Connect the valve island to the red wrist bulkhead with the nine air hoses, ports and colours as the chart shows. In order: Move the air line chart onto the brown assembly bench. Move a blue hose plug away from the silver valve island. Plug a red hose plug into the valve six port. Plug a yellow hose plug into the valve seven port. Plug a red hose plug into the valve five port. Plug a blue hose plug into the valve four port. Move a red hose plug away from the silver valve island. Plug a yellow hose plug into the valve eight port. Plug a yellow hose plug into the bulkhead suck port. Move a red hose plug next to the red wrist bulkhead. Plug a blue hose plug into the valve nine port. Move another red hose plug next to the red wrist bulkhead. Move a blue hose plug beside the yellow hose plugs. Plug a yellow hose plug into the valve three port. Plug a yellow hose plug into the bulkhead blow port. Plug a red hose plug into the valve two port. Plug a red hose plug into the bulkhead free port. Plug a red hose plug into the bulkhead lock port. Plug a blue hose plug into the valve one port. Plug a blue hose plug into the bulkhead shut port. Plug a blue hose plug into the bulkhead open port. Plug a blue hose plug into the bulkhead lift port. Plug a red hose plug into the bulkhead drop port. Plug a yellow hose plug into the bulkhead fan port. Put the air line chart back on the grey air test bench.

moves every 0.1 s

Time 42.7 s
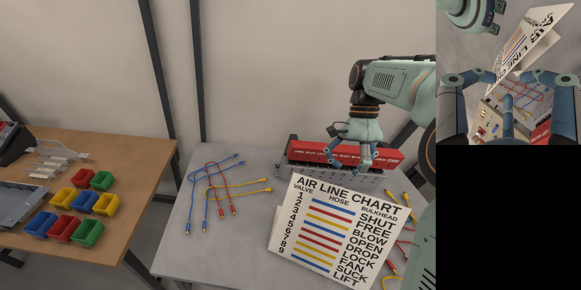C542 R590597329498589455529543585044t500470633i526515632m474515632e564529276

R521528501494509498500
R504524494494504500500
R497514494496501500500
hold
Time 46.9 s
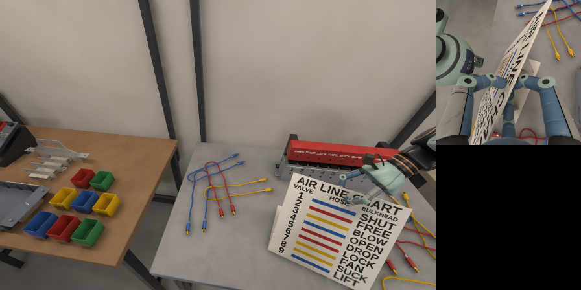C542 R590618320433573486537550578001t500489632i506504632m494504632e582532271

Rt500517486i478487477
Rt500518486m522486476
Ri478486477
Ri478486476
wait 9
R500496500
R500492500
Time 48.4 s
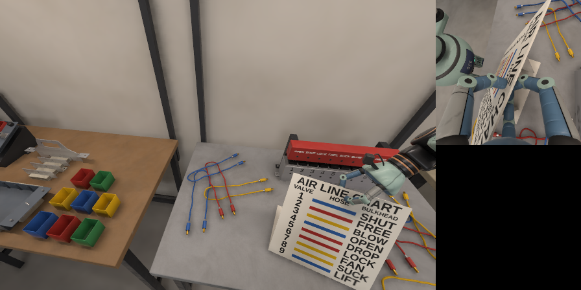C542 R590618320433573486537550578000t500490632i505505632m495505632e582532271

R500486500
R500481500
R500477500
R500477500
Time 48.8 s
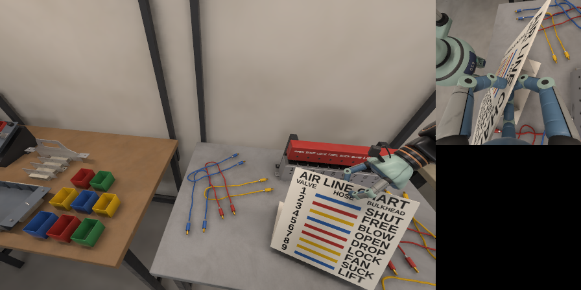C542 R590611320433573486538550578000t500490632i505505632m495505632e580530269

R501479500
R500482500
R500489500
hold
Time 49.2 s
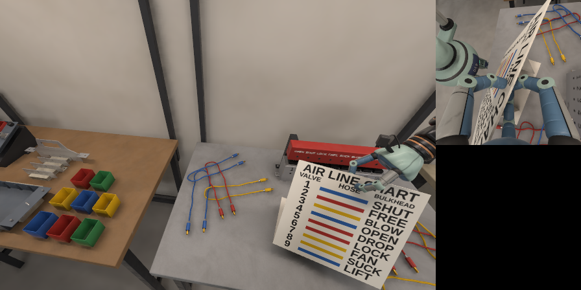C542 R590603320433573486538550578000t500490632i505505632m495505632e579528267

hold
hold
R489500506500501501500
R477500512500503501500
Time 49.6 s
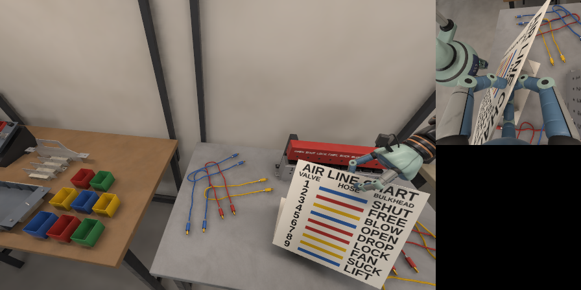C542 R588603321432572486538550578000t500490632i505505632m495505632e578528267

R463499519499506500500t500518485
R454499524500508500500
R451499526500509500500
R450499527500510500500
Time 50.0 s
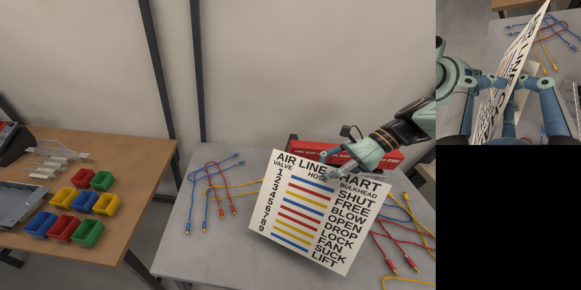C542 R570603331432573493546550573000t500490632i505505632m495505632e570525267

R450499527500511501500
R450499527500512501500
R450499527500513500500
R450499527501514500500
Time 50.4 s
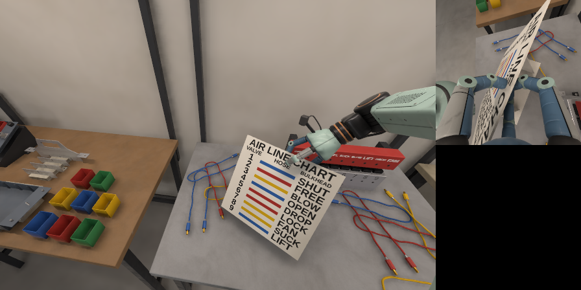C542 R547603344432573504558551564000t500490632i505505632m495505632e562523267

R451499526501514501500
R450499526501514501500
R450499527501515500500
R449498527500515500500
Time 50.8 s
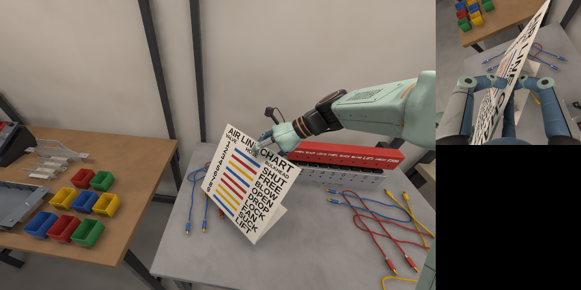C542 R526603356434573519570550551000t500490632i505505632m495505632e554522266

R449498527500515501500
R449499527501516501500
R451499526501516501500
R449498527501515501500
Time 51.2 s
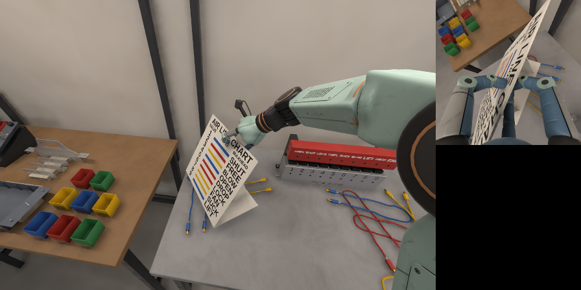C542 R504603368440573532579550534000t500490632i505505632m495505632e547523269

R448499527501515500500
R449499526501515500500
R448499525501514501500
R447499524501514501500
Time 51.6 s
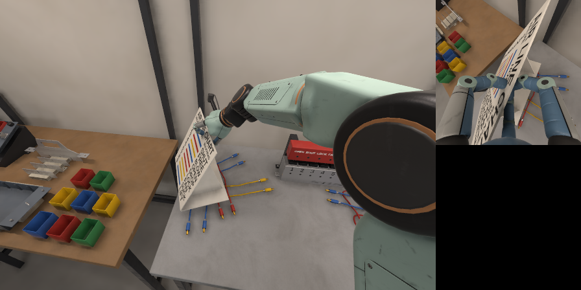C542 R482603380449573544585550516000t500490632i505505632m495505632e537527274

R447500522501513501500
R446500520501512501500
R446501518501511501500
R445501516501511501500
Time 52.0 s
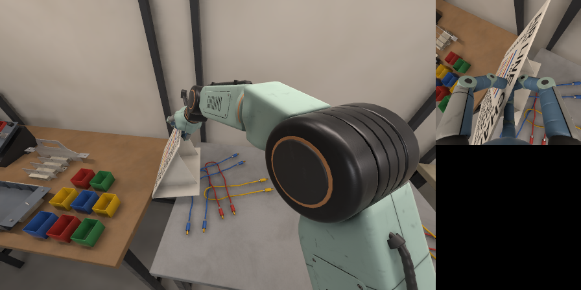C542 R462603389457574552587550502000t500490632i505505632m495505632e523536282

R445502515501510501500
R445504515501509501500
R447507514501508501500
R452511513502506500500
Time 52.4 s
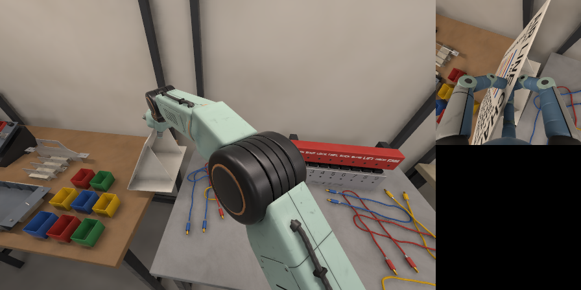C542 R438605396464574558586550490000t500490632i505505632m495505632e507553289

R465519509
R479525505501501501500
R491521503
R497516501
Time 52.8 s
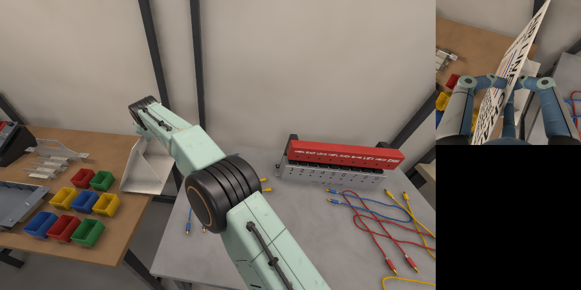C542 R425614399467573560586550486000t500490632i505505632m495505632e498567293

R499510500
R500507500
hold
hold
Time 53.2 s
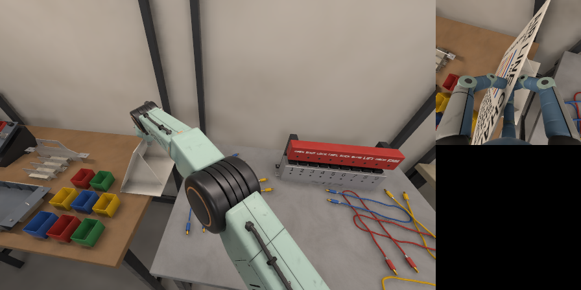C542 R425618400467573560585550487000t500490632i505505632m495505632e498568293

hold
hold
R500501500t500514490i483489483m518489483
Rt500505497i493496495m507496495
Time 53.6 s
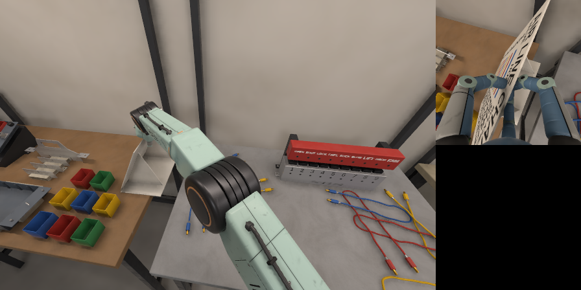C542 R425619400467573560585550487000t500490632i505505632m495505632e498568293

R500501500t500499500i501500500m499500500
Rt500497500i503501500m497501500
Rt500495500i504502500m496502500
Rt500483500i515508500m485508500
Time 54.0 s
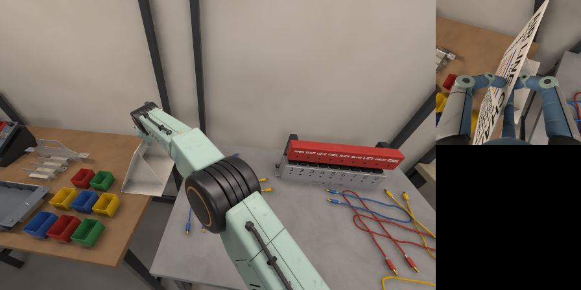C542 R425619400467573560585550487008t500486633i508506632m491506633e498568293

Rt500485500m484508500
R500499500t500491500i512506500m488506500
R503494499m495502500
R506487497t500501500
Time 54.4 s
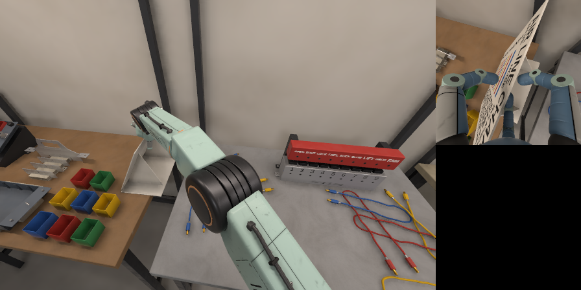C542 R425617399466573560585550487036t500473633i522513632m478513633e498567293

R512478495
R516471494
R517469494
R516471494
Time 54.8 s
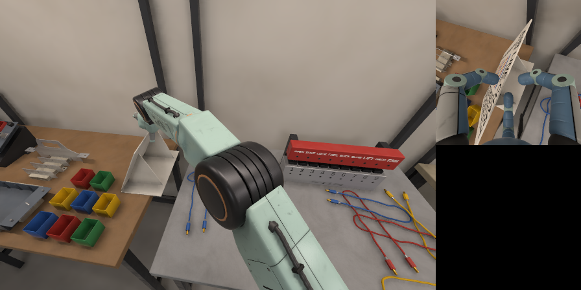C542 R432605397466572560585551487036t500474633i522513632m478513633e503556289

R510483497
R503494499
hold
hold
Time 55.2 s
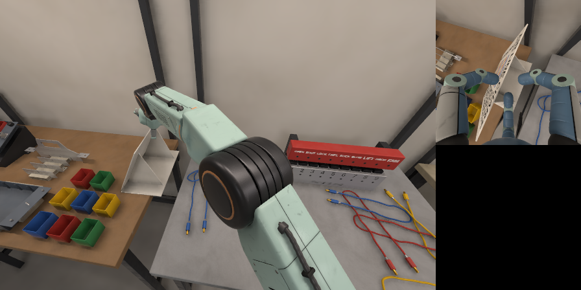C542 R434602396466573560585550487036t500474633i522513632m478513633e505553288

R511503497499499497500t500504500i497498500m503498500
R525506495498498494500t500505498i495497498m506497497
R539508492496496490500t500503500i497498500m503498500
R548510490495493488500t500504498i494496497m506496497
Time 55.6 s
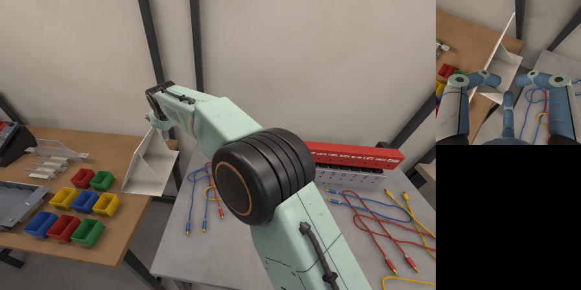C542 R446605393472578556591540489027t500478632i519511632m482511632e510547287

R551511489495491487500t500498501i501500501m499500501
R553512488494490486500t500503498i495497497m506497497
R552512489494489487500t500499501i502501502m498502502
R553512489493488487500
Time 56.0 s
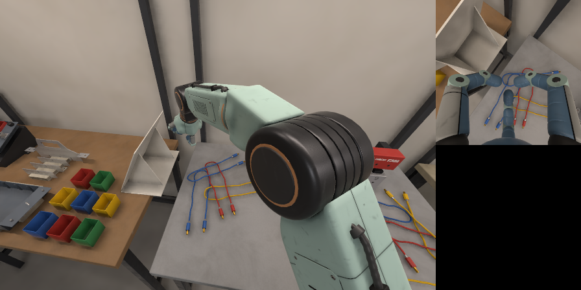C542 R470610387480587545598522502023t500479631i517510631m484510631e520539284

R553512489493487488500m496502502
R552512489493485489500
R553513489493484489500
R554513489493483491500
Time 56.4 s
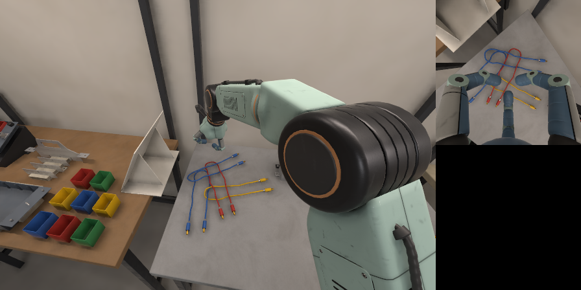C542 R493616382485594532597507524027t500478632i519511632m481511632e529535283

R554512489493482493500
R554512489493482494500
R553513489493481495500
R553512489493481496500
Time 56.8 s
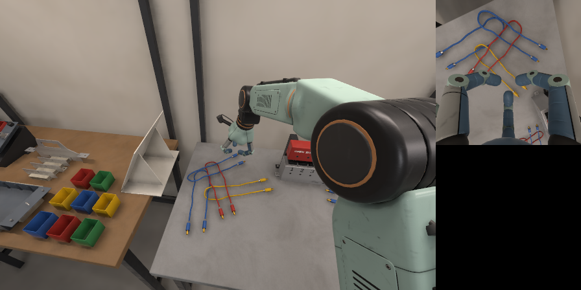C542 R514621377485597520588504547027t500478632i519511633m481511632e539534283

R553512489494481498500
R554513489495480500500
R554513489496481502500
R554513488496481503500
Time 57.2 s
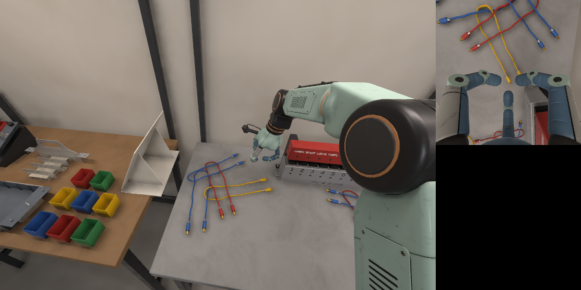C542 R540627370480598506568510572027t500478632i519511633m481511632e549535285

R554513488497481505500
R554513489499482506500
R554513489501482506500
R555514488503483507500
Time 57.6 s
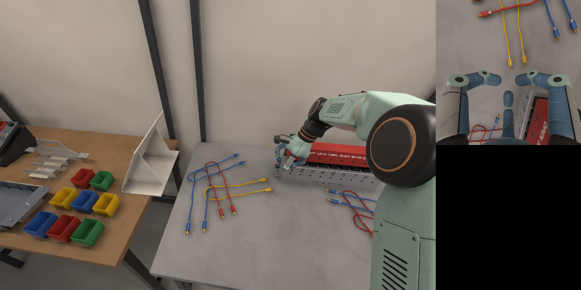C542 R564633365469595499545515588027t500478632i519511633m481511632e561538288

R554513488504484508500
R554513487505484508500
R554514487507485508500
R553513488509487508500
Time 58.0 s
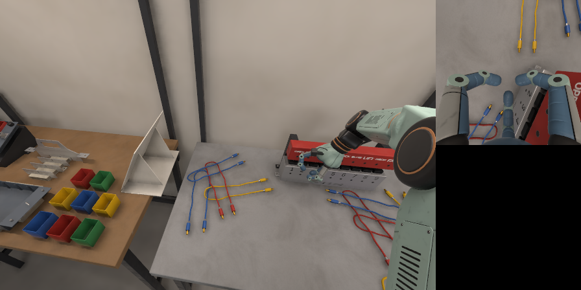C542 R587638359457590500522510597027t500478632i519511633m481511632e576544289

R554513487510488508500
R555514487511489507500
R554514487513490505500
R552513487513491504500
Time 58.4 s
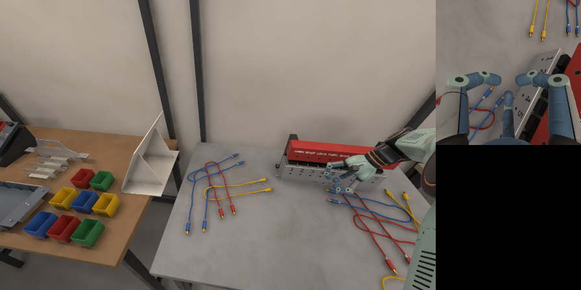C542 R608643354449585507507496600027t500478632i519511633m481511632e592553287

R552514487513492503500
R551517487513492502500
R545523489512493501500
R536529492511494501500
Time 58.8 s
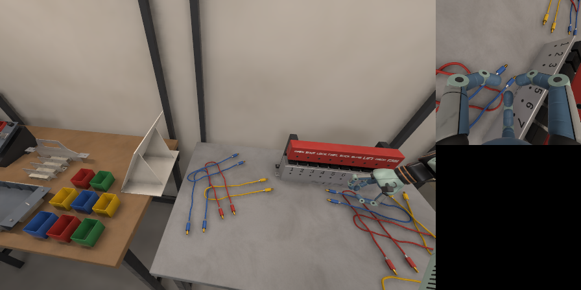C542 R631652348443580518494474596027t500478632i519511633m481511632e606565284

R517529497507494502500
R501526500504494502500
R495515502502496501500
hold
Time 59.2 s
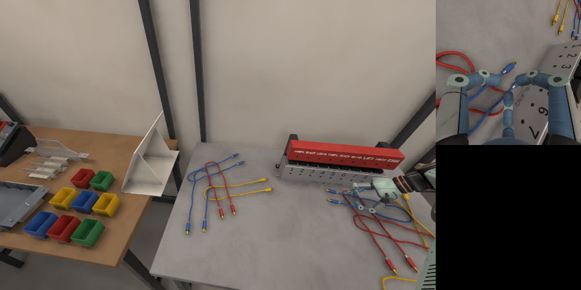C542 R633661348440578518488469594027t500478632i519511633m481511632e611575285

hold
hold
R492506503500501500500
R484511506500502500500
